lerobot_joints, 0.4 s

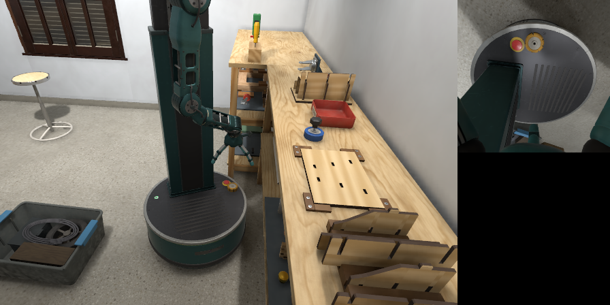R joints -104 -11 74 46 -47 98, -29 205 454, 0 0 -100, 93 -38 0, 148, tips 0 -108 135, 94 55 138, -94 55 138. Torso joints 543. Base. Camera 1006 -196 1244, -78 28 -56, 33 95 3
{"j1.pos": -103.7, "j2.pos": -11.4, "j3.pos": 74.0, "j4.pos": 45.7, "j5.pos": -46.6, "j6.pos": 98.0, "grip.pos": 100, "thumb_x.pos": 0.0, "thumb_y.pos": -108.3, "thumb_z.pos": 135.0, "index_x.pos": 94.4, "index_y.pos": 54.5, "index_z.pos": 137.5, "middle_x.pos": -94.4, "middle_y.pos": 54.5, "middle_z.pos": 137.6, "t1.pos": 543.1, "forward.pos": 0.0, "left.pos": 0.0, "turn_left.pos": 0.0}

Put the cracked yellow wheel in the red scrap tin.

{"j1.pos": -103.7, "j2.pos": -11.8, "j3.pos": 75.3, "j4.pos": 45.2, "j5.pos": -47.2, "j6.pos": 98.8, "grip.pos": 100, "thumb_x.pos": 0.0, "thumb_y.pos": -107.7, "thumb_z.pos": 135.8, "index_x.pos": 94.2, "index_y.pos": 55.0, "index_z.pos": 137.4, "middle_x.pos": -94.3, "middle_y.pos": 55.0, "middle_z.pos": 137.5, "t1.pos": 500.9, "forward.pos": 0.0, "left.pos": 0.0, "turn_left.pos": 0.0}
